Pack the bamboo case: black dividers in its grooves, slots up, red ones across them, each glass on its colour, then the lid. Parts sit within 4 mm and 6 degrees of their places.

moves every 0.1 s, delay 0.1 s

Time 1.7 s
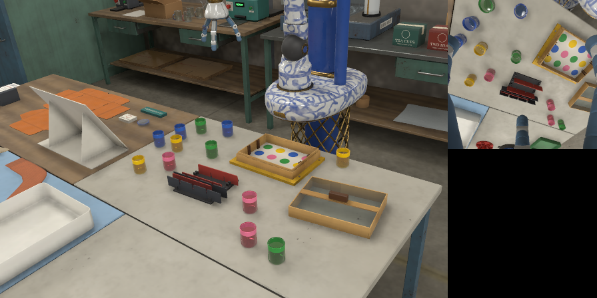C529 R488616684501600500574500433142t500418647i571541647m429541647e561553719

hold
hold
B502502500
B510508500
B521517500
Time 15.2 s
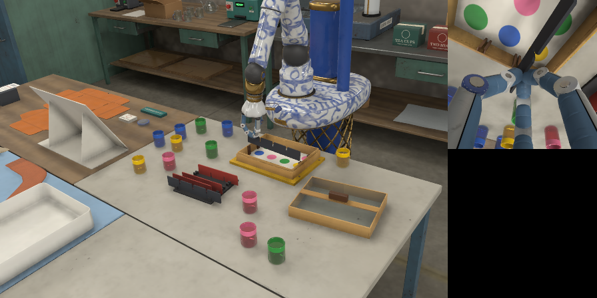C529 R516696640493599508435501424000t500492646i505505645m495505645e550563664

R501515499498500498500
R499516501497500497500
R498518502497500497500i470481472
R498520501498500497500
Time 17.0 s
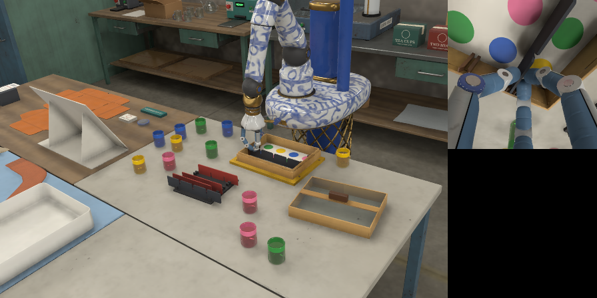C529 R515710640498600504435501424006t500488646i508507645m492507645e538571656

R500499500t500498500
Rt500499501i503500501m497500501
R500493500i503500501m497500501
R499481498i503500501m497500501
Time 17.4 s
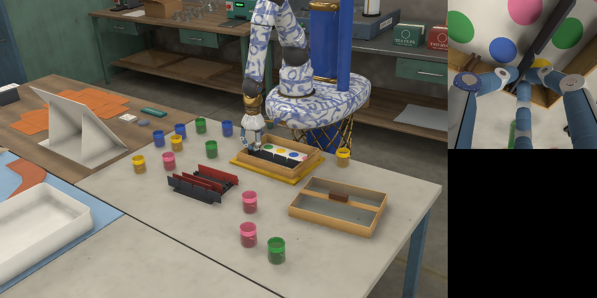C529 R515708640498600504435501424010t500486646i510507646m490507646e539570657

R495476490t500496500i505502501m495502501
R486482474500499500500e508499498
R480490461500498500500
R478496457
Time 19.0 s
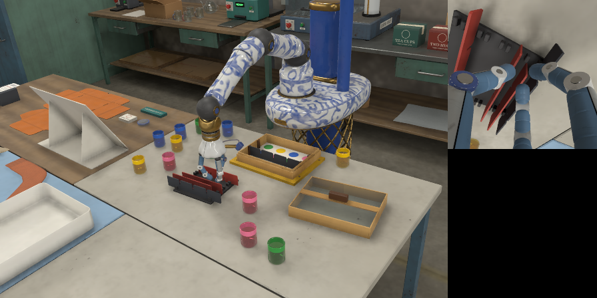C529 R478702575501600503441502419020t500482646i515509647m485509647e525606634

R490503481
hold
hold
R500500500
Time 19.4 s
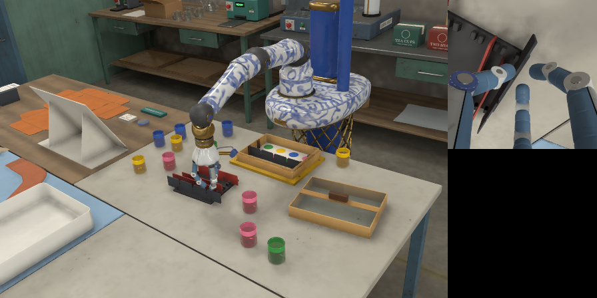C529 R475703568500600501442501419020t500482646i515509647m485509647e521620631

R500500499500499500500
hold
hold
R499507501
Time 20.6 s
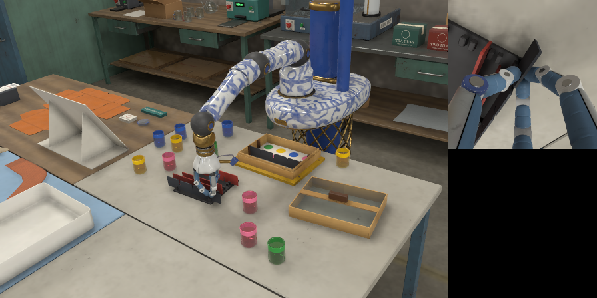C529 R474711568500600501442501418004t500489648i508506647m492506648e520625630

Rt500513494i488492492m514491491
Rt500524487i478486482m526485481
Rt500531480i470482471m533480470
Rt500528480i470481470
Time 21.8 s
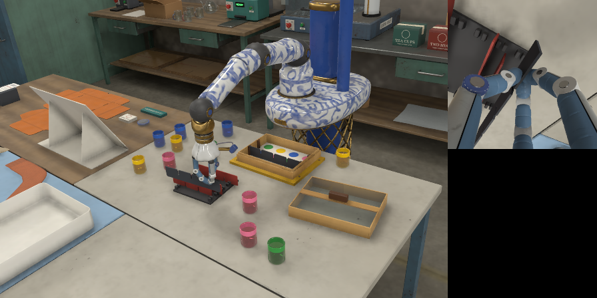C529 R476697569500600501442501419000t500492646i505504646m495504646e523613632

R531489522501501501500
R538496527
R540500529501501500500
R540501530501501500500
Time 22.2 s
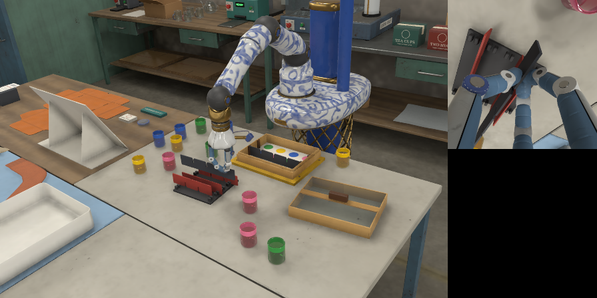C529 R492694580499600501441500420000t500492646i505504646m495504646e534592637

R540501530501501500500e527470512
R541501530502501500500e527474512
R541501529502501500500
R540501529502501500500
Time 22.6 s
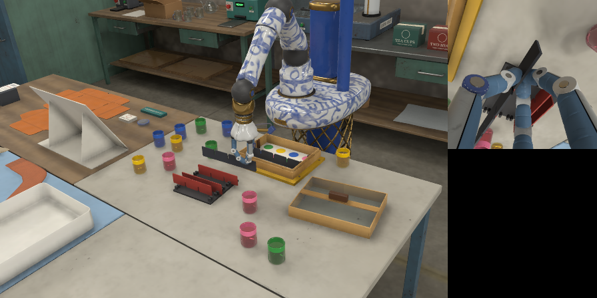C529 R511695592498600502439500420000t500492646i505504646m495504646e545579643

R540501529501501500500
R540501529501501500500
R540501529502502500500
R540501529
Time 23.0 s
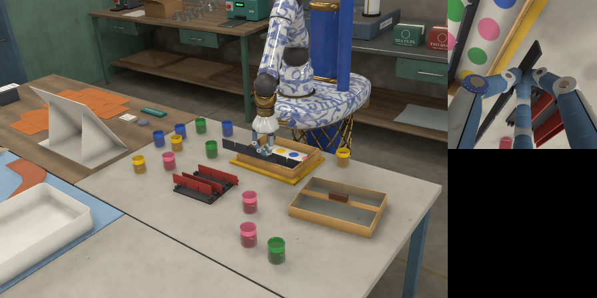C529 R529695605497600503438500422000t500492646i505504646m495504646e555571650

R541501529501501500500
R541501529501501500500
R540502529501501500500
R537504527501501500500
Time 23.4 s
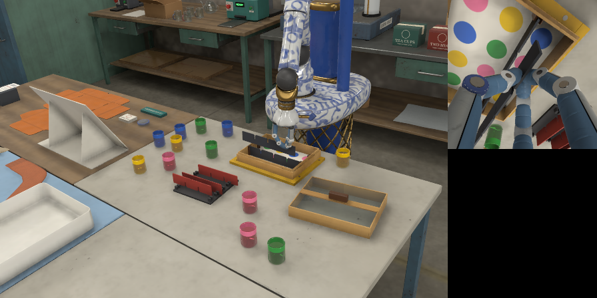C529 R547696617496600503437500423000t500492646i505504646m495504646e564565657

R530504522501501500500
R522504516
R511502508501500500500
R503500502
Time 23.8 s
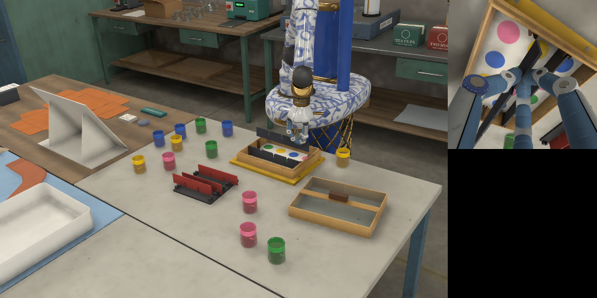C529 R557697624496600504436501423000t500492646i505504646m495504646e569564660

hold
hold
R499503500501501501500
R499505501501501503500
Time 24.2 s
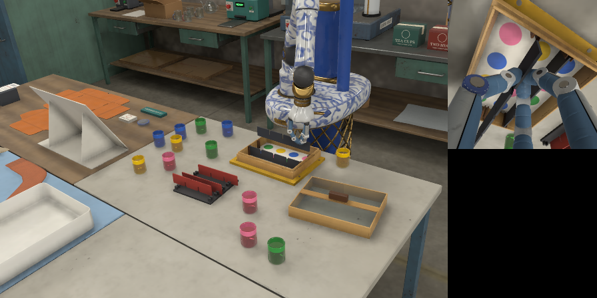C529 R557698624495600505436501424000t500492646i505504646m495504646e569564659

R500505501
R501505501
R501508499
R502512497
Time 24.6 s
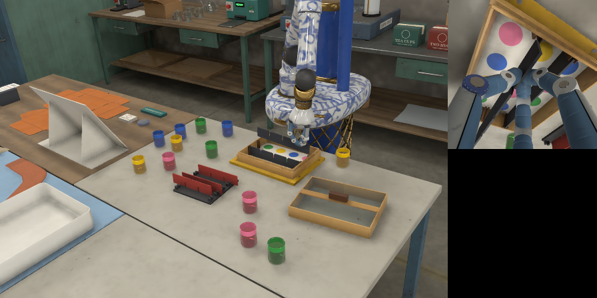C529 R557700624493600506435500424000t500492646i505504646m495504646e571565657

R501513499499500498500
R499511501498500497500
R498512501497500497500
R499515501497500497500
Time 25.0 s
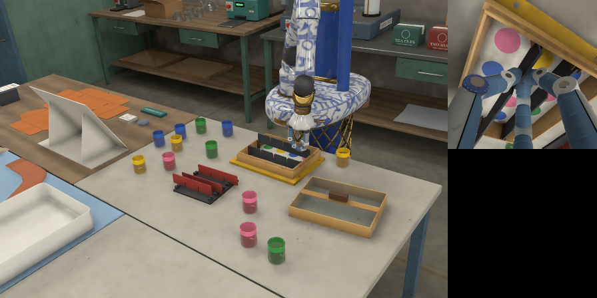C529 R558707624497600503435500424000t500492646i505504646m495504646e568569652

R499513501
R499508501
hold
hold
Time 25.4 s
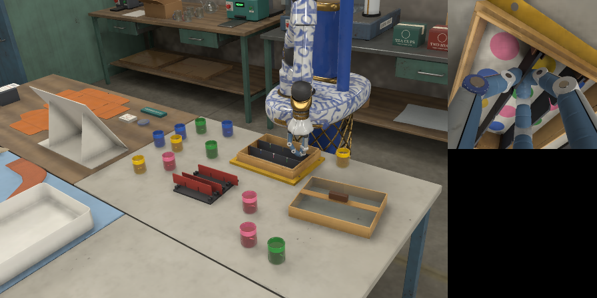C529 R557711624498600502435500424000t500492646i505504646m495504646e565571649

R500500500
hold
Rt500521487i476485480m525484480
R500500500t500508496i491494494m509494494
R500501500t500499500i501500500m499500500
Rt500499500i501500500m499500500
Rt500499500i501500500m499500500
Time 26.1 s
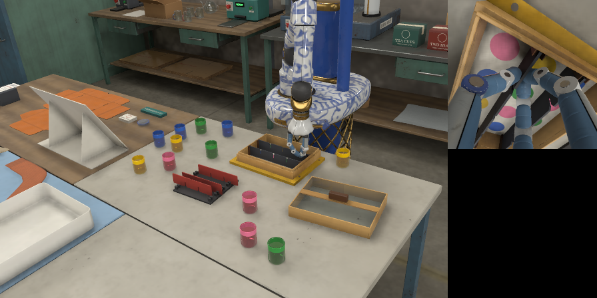C529 R557711624498600502435500424003t500489647i507506647m493506646e565571649

Rt500498499i501501499m499501499
Rt500496499i505502499m495502499
Rt500495499i505502500m495502500
Rt500497500m495501501
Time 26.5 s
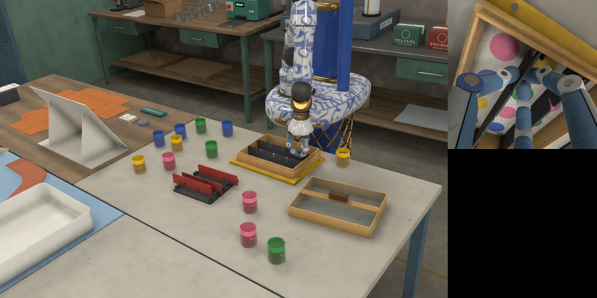C529 R557711624498600502435500424010t500486646i510507646m490507645e565571649

Ri503501501
R500499500
R499491500i501500500
R499478500
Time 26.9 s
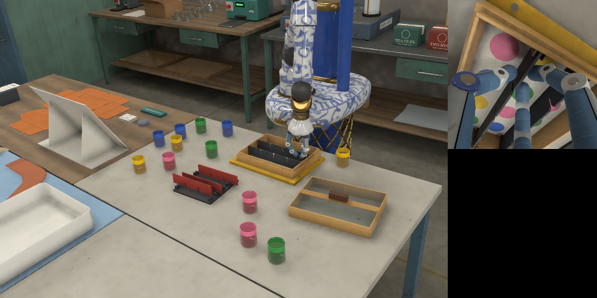C529 R557709624498600502435500424014t500484646i513508647m487507646e565570650

R489474496t500499500i502501500m498501500
R471480488501499500500
R458488482
R453495480500499500500i501500500
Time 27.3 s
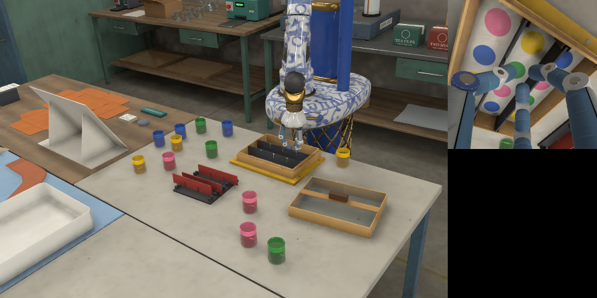C529 R549701621498600502436501423017t500484646i514509646m486508646e563566656

R451499480
R451500480500499500500
R451500480500498500500
R452500480
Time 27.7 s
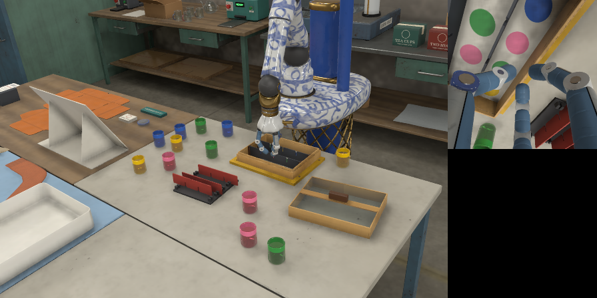C529 R524700611499600502438501422018t500483646i515509646m486508646e548571651

R452500480499499500500
R452500480
R451500480499499500500
R452500480
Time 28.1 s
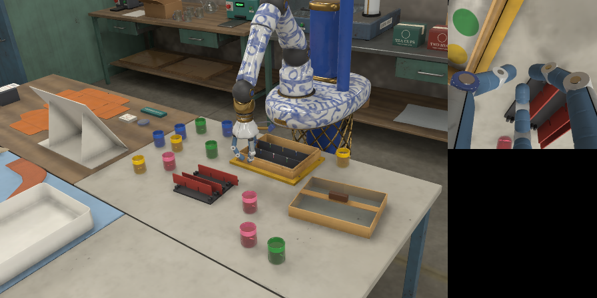C529 R505701604500600502439502421018t500483646i515509646m486508646e539577648

R452500480499499501500
R452500480499498501500
R452501480
R453503479499499500500
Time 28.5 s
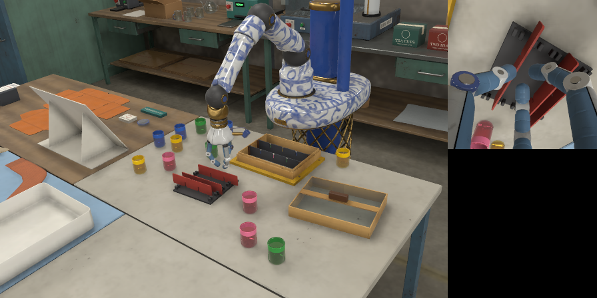C529 R480701595500600502441501420018t500483646i515509646m486509646e524591643

R459505482
R468505487
R480503492499499501500
R492501496
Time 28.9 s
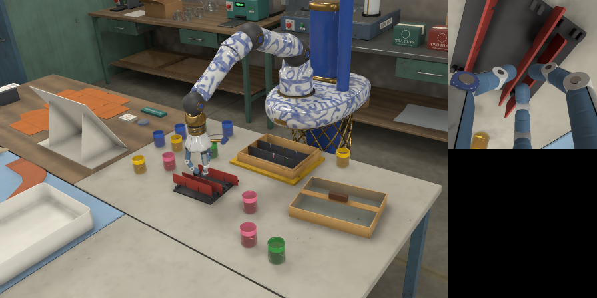C529 R466703589501600501441501419018t500483646i515509646m486509646e517602641

R498500499
hold
hold
R500506500
R500513501500501499500t500502500i498499500m502499500
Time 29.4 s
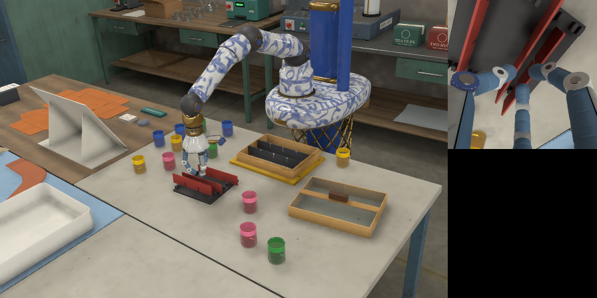C529 R465703589500600501442501419018t500483646i515509646m486509646e516604641

R500514501t500504500i496498500m504498500
R501513501500500500500
R501510500t500504500i496497500m504497500
R500506500t500504500i496497500m504497500
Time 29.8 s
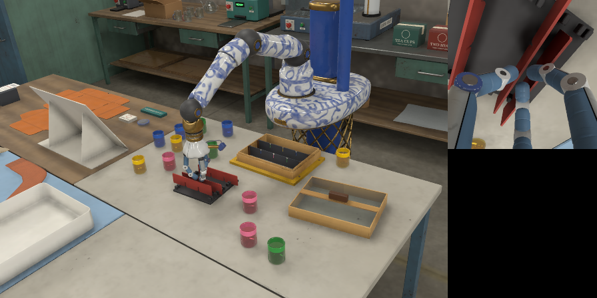C529 R465709589501600501441501419011t500487646i512507647m489507647e515608640

Rt500504500i496497500m504497500
Rt500499500i498499500m505497500
Ri500500499m505497500
Rt500506497i493496496m506496496
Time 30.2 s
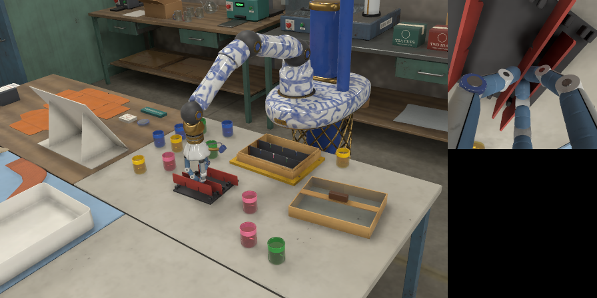C529 R465710589501600501441501419005t500488647i509505647m492505647e514608640

Rt500517491i480488486m518489485
Rt500526484i470483475m528483473
Rt500527482i469482471m530482470
Ri470482472m530482471
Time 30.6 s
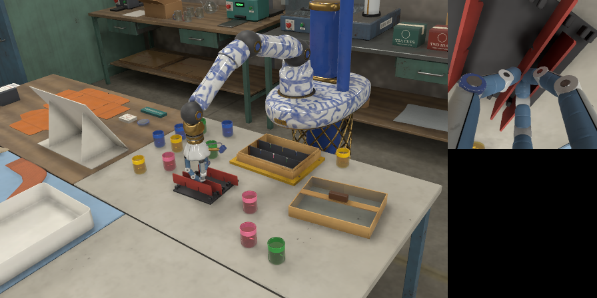C529 R465710589501600501441501419000t500491646i505504645m495504645e514608640

R500498500
R500489500
R500480500
R500473500
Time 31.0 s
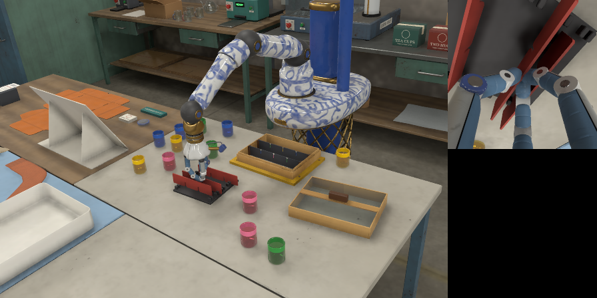C529 R465707589501600501441501419000t500491645i505504645m495504645e515605641

R502470501500499500500
R511473503500495500500
R521479507500490499500e515474506
R529489511500485499500
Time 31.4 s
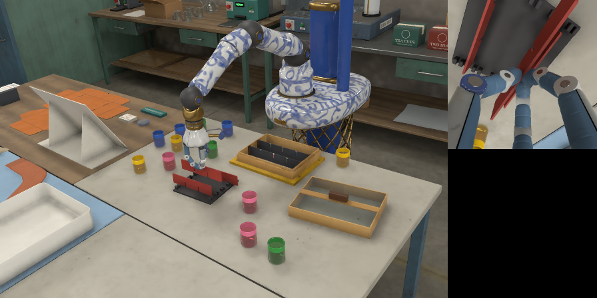C529 R467697590501600500444501417000t500491645i505504645m495504645e518598643

R534497513500482499500
R536500514500481499500
R536500515500481498500
R536500516500482498500
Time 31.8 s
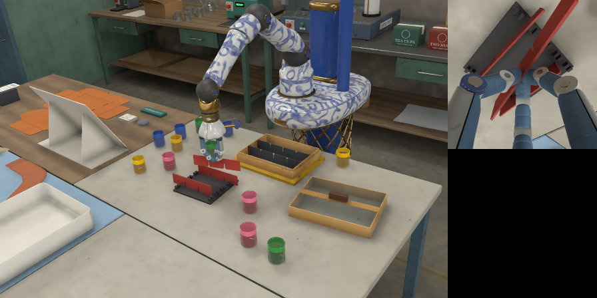C529 R482694595502600500467500405000t500491645i505504645m495504645e525586647

R536500515501482498500
R536499515501481499500
R536500515500481499500
R536500515500481498500
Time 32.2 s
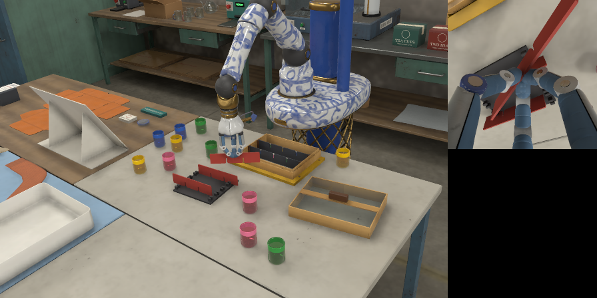C529 R501694602503600501500501400000t500491645i505504645m495504645e532576653

R536500515501481498500
R536500515501482498500
R537500515501482498500
R536500515501481499500
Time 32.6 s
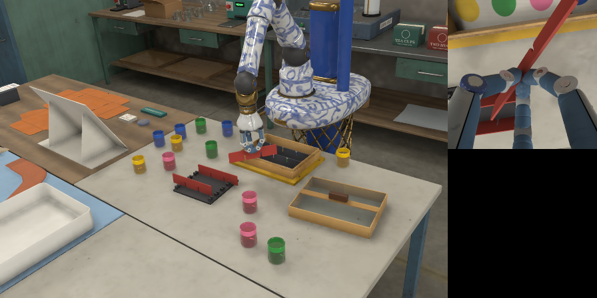C529 R517694608505600502528500404000t500491645i505504645m495504645e537571657

R536500515501481499500
R536500515501482498500
R536501515501482498500
R536502516501481499500
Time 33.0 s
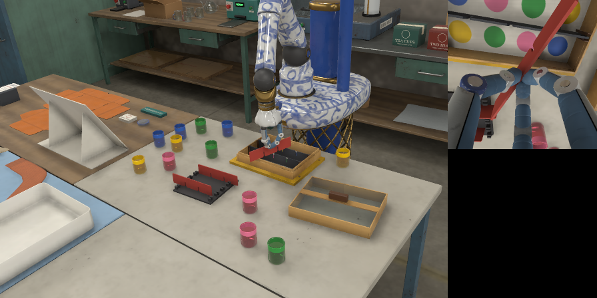C529 R534694614506600504554500416000t500491645i505504645m495504645e543567660

R534503516501482499500
R529504513501485498500
R522504510500488499500
R512502506500493499500
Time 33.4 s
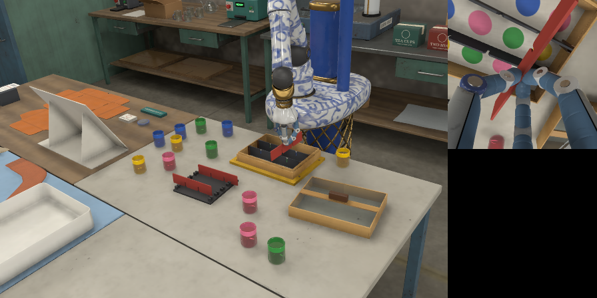C529 R547696620506600507572500431000t500491645i505504645m495504645e546565661

hold
hold
hold
R501503499501499500500
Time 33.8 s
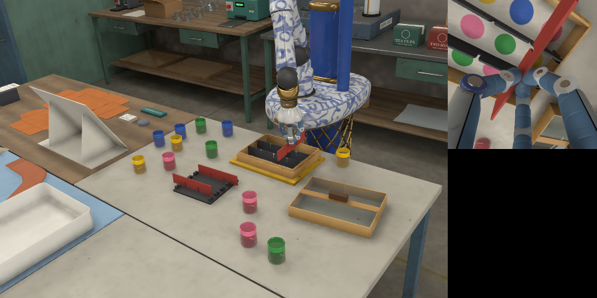C529 R550696621506600507577500436000t500491645i505504645m495504645e547565661

R501508499501498500500
R499512497
R497513497500500501500
R499514499498500502500
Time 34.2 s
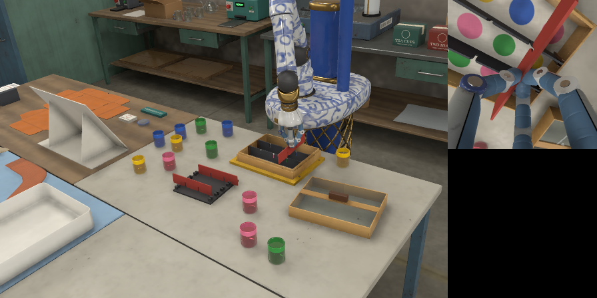C529 R549700620506599508578500437000t500491645i505504645m495504645e546568657

R501513501496500503500
R502515503496500503500
R502517503497500503500
R501513501498500502500
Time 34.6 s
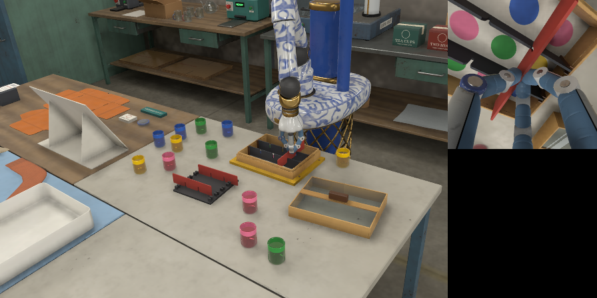C529 R550707621502600504578501437000t500491645i505504645m495504645e549571652

R501508501
R500504500
R500501500
hold
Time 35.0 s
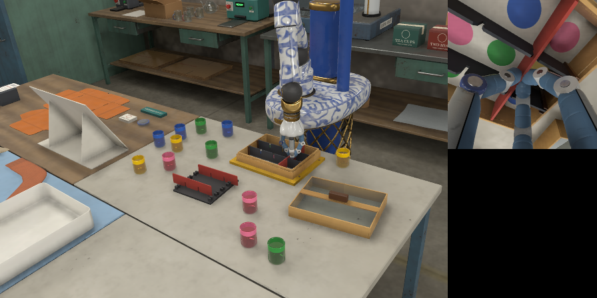C529 R550710621501600502578501437000t500491645i505504645m495504645e549572650

hold
R500500500t500520488i476486481m524486480
R500501500t500507497i491495495m509495495
Rt500499500i501500500m499500500
Rt500499500i501500500m499500500
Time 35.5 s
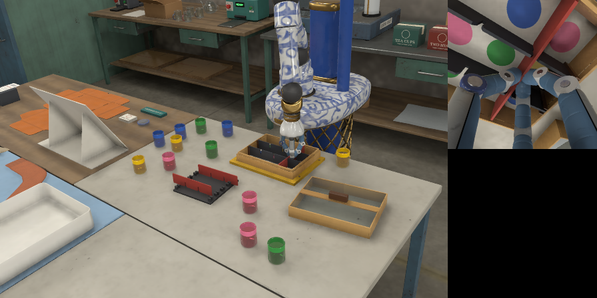C529 R550710621501600502578501437000t500490646i506505646m495504646e549572650

Rt500499499i501500499m499500499
Rt500498499i502501499m499501499
Rm498501499
Rt500498500
